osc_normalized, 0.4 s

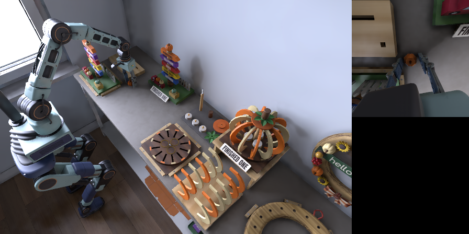R 563 83 29, 1 1 -100, 26 -97 -1, 52. Base. Camera 95 -972 1053, 39 49 -78, 77 -63 -1

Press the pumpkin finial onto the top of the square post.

[0.002, 0.000, -0.007, 0.000, 0.000, 0.000, 0.62, 0.000, 0.000, 0.000]
